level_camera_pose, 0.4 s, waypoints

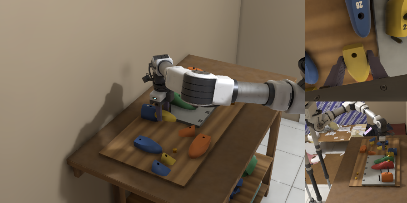R 6 859 1254, 0 100 0, 52 0 86, 43. Base. Camera 928, -2 54 84, 100 4 0
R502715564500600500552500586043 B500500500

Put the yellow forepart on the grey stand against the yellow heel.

R509706575500600500552500586033
